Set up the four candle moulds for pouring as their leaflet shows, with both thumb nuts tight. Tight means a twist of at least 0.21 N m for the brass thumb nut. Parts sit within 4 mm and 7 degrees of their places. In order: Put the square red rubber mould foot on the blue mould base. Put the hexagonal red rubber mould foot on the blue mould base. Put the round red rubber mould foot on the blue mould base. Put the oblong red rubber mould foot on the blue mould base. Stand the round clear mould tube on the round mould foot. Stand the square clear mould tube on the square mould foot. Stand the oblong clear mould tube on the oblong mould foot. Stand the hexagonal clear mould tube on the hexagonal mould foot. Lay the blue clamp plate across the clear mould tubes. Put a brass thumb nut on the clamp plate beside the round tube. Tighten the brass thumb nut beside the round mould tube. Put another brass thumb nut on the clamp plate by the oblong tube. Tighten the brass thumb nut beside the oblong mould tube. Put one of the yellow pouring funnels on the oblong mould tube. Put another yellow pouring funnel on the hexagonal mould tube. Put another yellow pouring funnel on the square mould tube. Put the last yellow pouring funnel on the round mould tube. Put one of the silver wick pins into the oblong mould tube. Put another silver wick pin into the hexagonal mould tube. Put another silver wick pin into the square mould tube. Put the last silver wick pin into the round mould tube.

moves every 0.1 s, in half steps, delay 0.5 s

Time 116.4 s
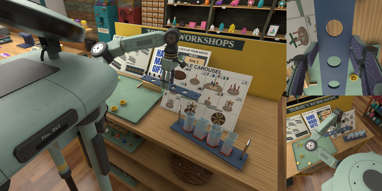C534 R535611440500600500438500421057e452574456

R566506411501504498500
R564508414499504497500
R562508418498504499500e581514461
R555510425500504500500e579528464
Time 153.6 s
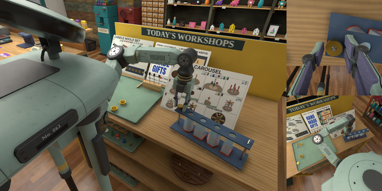C534 R545626417500600500593500462037e465580457

R500500500498452499500
R500500500
hold
hold
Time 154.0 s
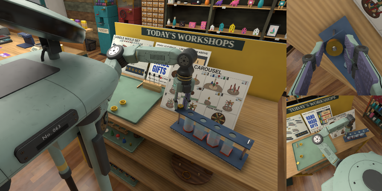C534 R544626417500600500591500541037e465579456

R500500500500500500480
hold
R500500500
hold
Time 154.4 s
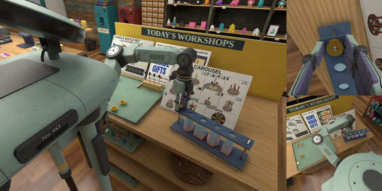C534 R545626417500600500581500559037e464579457

hold
hold
hold
hold
R500500500500508500500
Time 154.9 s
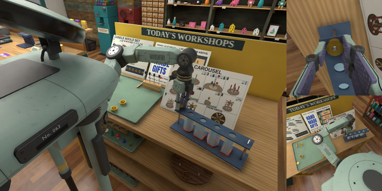C534 R545626417500600500580500559028e464579457

R500500500502522501500
R500500500502546501500
R500500500500578500500
R500500500500600500500e520544513
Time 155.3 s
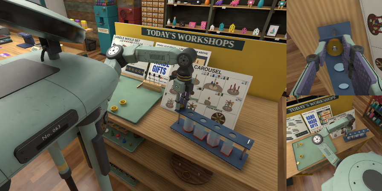C534 R545626417500600500581500559027e464579457

R500500500500608500500
R502500501500610500500e510522506
R502500501500608500500e505510503
R502500501500608500500e500500500
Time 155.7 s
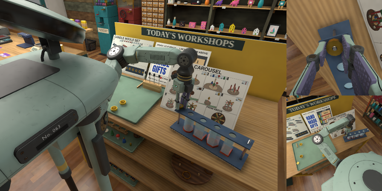C534 R545626417500600500593500537027e466583458

R502502501500610500500e503502499
R502502501500608500500e504506500
R503502499500608500500e502502501
R503502499500610500500e503500499
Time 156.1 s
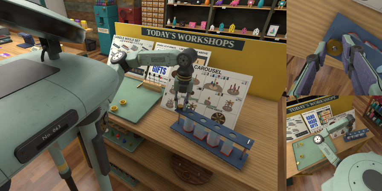C534 R544626417500600500592500460027e468589460

R503502499500610500500e500500500
R503502499500610500500e500500500
R503502499500610500500e498496499
R501502498500610500500e500500500
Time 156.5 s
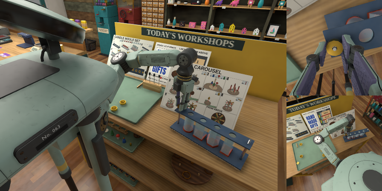C534 R544626417500600500535500406027e469589460

R502502497500610500500e500498500
R502502497500610500500e500500500
R502502497500610500500e498496499
R501502498500610500500e500502500
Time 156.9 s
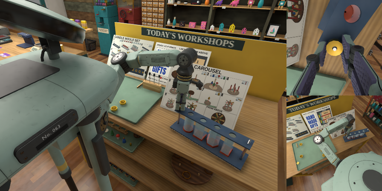C534 R545626417500600500457500410027e469589460

R499502497500608500500e497500501
R499502497500610500500e499502502
R499502497498608499500e497498501
R499502497498610499500e500502500
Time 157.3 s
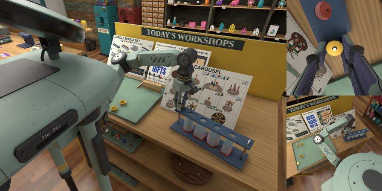C534 R545627417500600500405500468027e469589460

R499502497500612500500e498498499
R499502497500610500500e500500500
R498502499500608500500e497498501
R498502499500608500500
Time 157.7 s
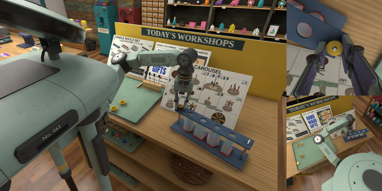C534 R545627417500600500411500545027e469589460

R498502499500610500500
R498502499500588500500
R500502500500550500500
hold
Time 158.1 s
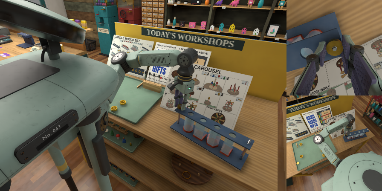C534 R545627417500600500471500596027e469589459

hold
hold
R500502500500498500514
R500502500500498500510
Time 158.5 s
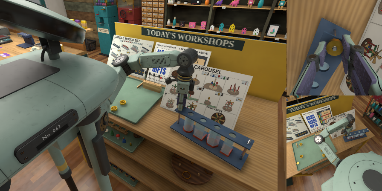C534 R545627417500600500539500592027e471594461

hold
hold
hold
R500500500500486500500
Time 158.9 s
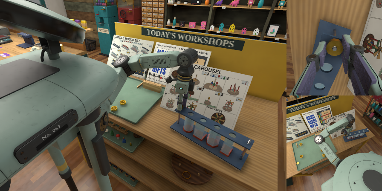C534 R545627417500600500541500591027e471595461

R500500500500468500500
R500498500500438500500e484470496
R500498500500408500500
R500500500498394499500
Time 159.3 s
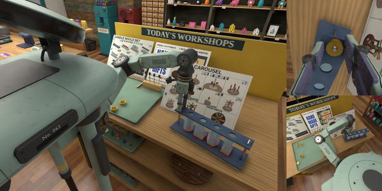C534 R545627417500600500541500591037e471595461

R500500500498392499500
R499500502500390500500
R499500502500392500500e487470490
R500500500500392500500e494484494
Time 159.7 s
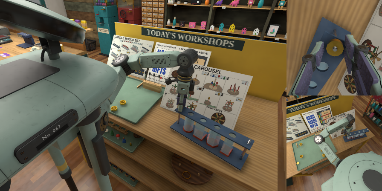C534 R545627417500600500508500600037e469589460

R502500501500390500500e497494498
R502500501500392500500e498496499
R500500500500392500500e501506503
R500500500500390500500e497498501
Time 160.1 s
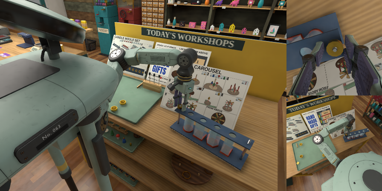C534 R545627417500600500427500569037e465582457

R500500500500392500500e499502502
R500498500500392500500e498498499
R500500500500392500500e499506502
R499500502500390500500e497496498
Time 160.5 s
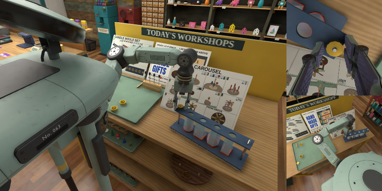C534 R545627417500600500400500505037e465581457

R500500500500390500500e499500502
R500500500500392500500e501504503
R498500499500390500500e502502501
R499500502500390500500e498498499
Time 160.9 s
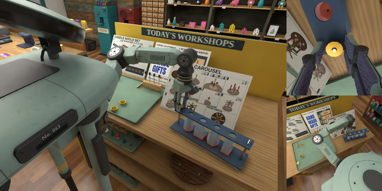C534 R545627417500600500426500432037e465581457

R500500500500390500500e499496497
R500500500500390500500e503506502
R498500499500390500500e500498500
R500500500500392500500e500500500
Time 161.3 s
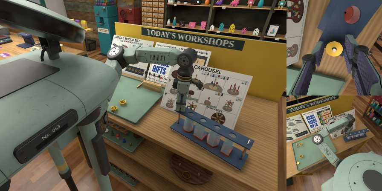C534 R545627417500600500498500400037e465581457

R500500500500390500500e501498498
R500500500500390500500e503506502
R500500500500388500500e499494497
R501500498500390500500e500500500
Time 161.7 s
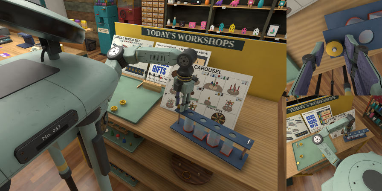C534 R545627417500600500570500429037e465581457

R500500500500396500500
R500500500500432500500
R498500499500472500500
hold
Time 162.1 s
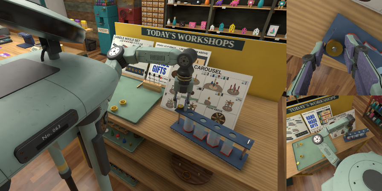C534 R545627417500600500600500502037e465580457

hold
R500500500500502500480
hold
hold
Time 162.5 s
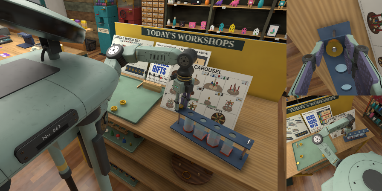C534 R545627417500600500581500558037e464577456

hold
hold
hold
hold
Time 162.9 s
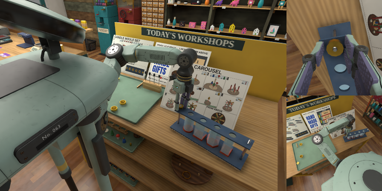C534 R544627417500600500581500559032e464578456

hold
R498500499499502502500
R498500499499514502500e506514506
R498500499499532502500
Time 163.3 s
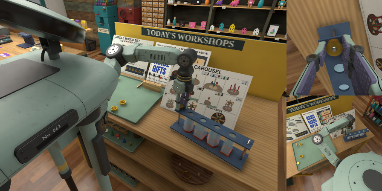C534 R545627417500600500581500559027e464578456

R498500499499562502500
R500500500499592502500
R500500500499608502500
R500500500499608502500e521544512
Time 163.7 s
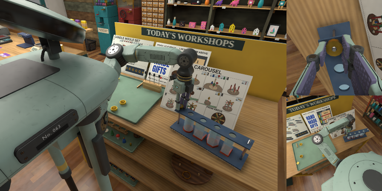C534 R545627417500600500585500553027e464579456

R499500502499610502500e510524506
R499500502499610502500
R499500502502608501500e501496498
R500500500502608501500e501494498
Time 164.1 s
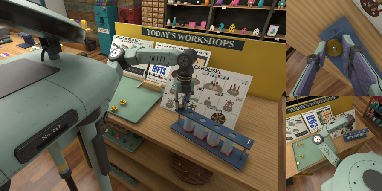C534 R545627417500600500600500500027e467585459

R502500501502606501500e499490497
R502500501502608501500e503500499
R502500501502608501500e503500499
R502500501502610501500e503500499
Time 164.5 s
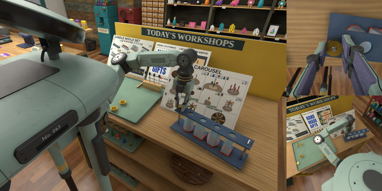C534 R545627417500600500568500427027e469589460

R502500501500610500500e500498500
R502500501501610498500e500500500
R502500501501610498500e498496499
R503500499501608498500e501498498
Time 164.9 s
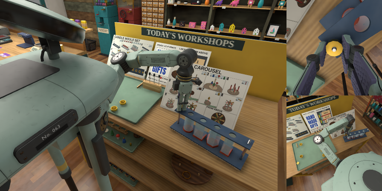C534 R545627417500600500496500400027e469589460

R503500499501610498500e498498499
R503500499501608498500e500500500
R503500499501612498500e497498501
R501500498501610498500e498496499
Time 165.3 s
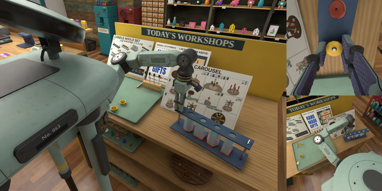C534 R545627417500600500426500433027e469589460

R501500498501608498500e498498499
R501500498499608497500e500502500
R501500498498610499500e503510504
R501500498498610499500e499502502
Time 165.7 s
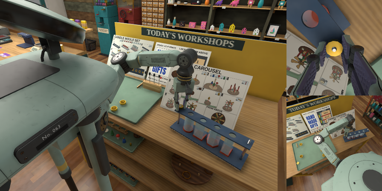C534 R545627417500600500400500508027e469589460

R501500498498608499500e499504502
R501500498498608499500e498498499
R501500498498610499500
R499500497498602499500
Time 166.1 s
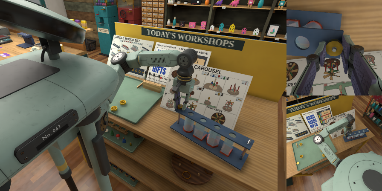C534 R545627417500600500436500577027e469590460

R498500499498570499500
R500500500498528499500
hold
hold
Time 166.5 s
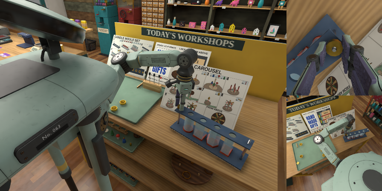C534 R545627417500600500510500600027e469590460

R500500500498500499515
R500500500498500499510
hold
hold
